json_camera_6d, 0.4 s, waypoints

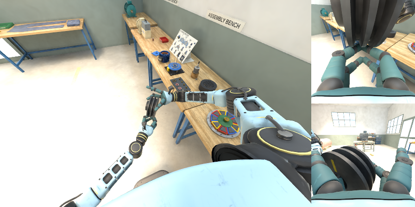R -35 -27 603, -96 8 -28, -24 -77 59, 112, tips 19 -94 114, 19 80 125, -19 16 129, -19 -27 130. L -21 88 663, 35 -65 68, 94 27 -22, 0, tips 18 3 129, 19 -7 130, -19 -5 130, -19 5 130. Base. Head -22 52. Camera 1596, 0 -61 -79
{"right": {"position": [-0.035, -0.027, 0.603], "rotation": [0.166, -0.634, -0.756, -0.237, -0.770, 0.593], "gripper": 0.112, "thumb": [0.019, -0.094, 0.114], "index": [0.019, 0.080, 0.125], "middle": [-0.019, 0.016, 0.129], "ring": [-0.019, -0.027, 0.130]}, "left": {"position": [-0.021, 0.088, 0.663], "rotation": [0.039, -0.712, -0.701, 0.936, 0.272, -0.223], "gripper": 0.000, "thumb": [0.018, 0.003, 0.129], "index": [0.019, -0.007, 0.130], "middle": [-0.019, -0.005, 0.130], "ring": [-0.019, 0.005, 0.130]}, "base": [0.000, 0.000, 0.000], "head": [-0.387, 0.907]}

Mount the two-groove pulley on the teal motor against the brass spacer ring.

{"right": {"position": [-0.037, -0.029, 0.599], "rotation": [0.164, -0.645, -0.747, -0.232, -0.761, 0.606], "gripper": 0.112, "thumb": [0.019, -0.092, 0.115], "index": [0.019, 0.080, 0.125], "middle": [-0.019, 0.014, 0.128], "ring": [-0.019, -0.031, 0.131]}, "left": {"position": [-0.020, 0.087, 0.661], "rotation": [0.042, -0.710, -0.703, 0.936, 0.274, -0.221], "gripper": 0.000, "thumb": [0.019, -0.017, 0.118], "index": [0.019, 0.023, 0.110], "middle": [-0.019, 0.026, 0.109], "ring": [-0.019, -0.025, 0.110]}, "base": [0.062, 0.002, -0.001], "head": [-0.387, 0.907]}
